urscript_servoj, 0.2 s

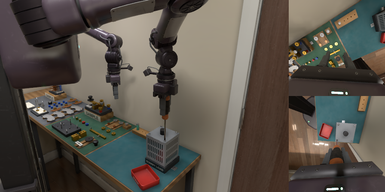R joints 104 14 -119 100 -62 9 47, 437 -32 296, 0 0 -100, 79 61 0, 29. L joints 96 84 -122 125 -68 -14 -57, 314 341 248, 0 0 -100, -9 -100 0, 44. Torso joints 945. Base. Camera 116 -721 647, 30 88 -36, 94 -33 -1
servoj([1.8133, 0.2428, -2.0801, 1.7481, -1.0896, 0.1523, 0.8201]) # right
rq_move(188) # right
servoj([1.6812, 1.4715, -2.1377, 2.1852, -1.1809, -0.2487, -0.9986]) # left
rq_move(152) # left
set_torso([0.945])
set_base([0.000, 0.000, 0.0000])

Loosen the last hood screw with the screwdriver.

servoj([1.8673, 0.2144, -2.1511, 1.7618, -1.0157, 0.1891, 0.3914]) # right
rq_move(254) # right
servoj([1.6821, 1.4714, -2.1369, 2.1858, -1.1827, -0.2477, -0.9977]) # left
